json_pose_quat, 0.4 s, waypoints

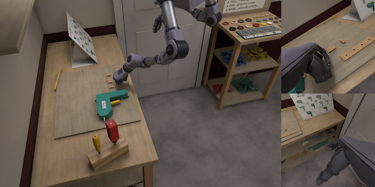R 222 -64 1049, -37 44 -82, 92 6 -39, 96, tips 15 -12 123, 26 105 124, 5 106 125, -16 106 122, -40 102 103. L 205 426 890, 10 -18 -98, -71 -71 6, 0, tips 15 -35 108, 21 -53 110, 5 -43 68, -12 -41 61, -27 -38 55. Base. Camera -633 1236 1846, 47 -56 -68, -79 -61 -4
{"right": {"position": [0.222, -0.064, 1.049], "rotation": [0.299, -0.686, -0.663, -0.019], "gripper": 0.096, "thumb": [0.015, -0.012, 0.123], "index": [0.026, 0.105, 0.124], "middle": [0.005, 0.106, 0.125], "ring": [-0.016, 0.106, 0.122], "little": [-0.040, 0.102, 0.103]}, "left": {"position": [0.205, 0.426, 0.890], "rotation": [0.064, 0.920, -0.378, 0.078], "gripper": 0.000, "thumb": [0.015, -0.035, 0.108], "index": [0.021, -0.053, 0.110], "middle": [0.005, -0.043, 0.068], "ring": [-0.012, -0.041, 0.061], "little": [-0.027, -0.038, 0.055]}, "base": [0.000, 0.000, 0.000]}

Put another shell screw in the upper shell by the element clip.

{"left": {"position": [0.184, 0.470, 0.928], "rotation": [-0.090, 0.913, -0.396, -0.039], "thumb": [0.016, -0.038, 0.107], "index": [0.021, -0.050, 0.108], "middle": [0.005, -0.043, 0.069], "ring": [-0.011, -0.041, 0.061], "little": [-0.027, -0.039, 0.055]}}
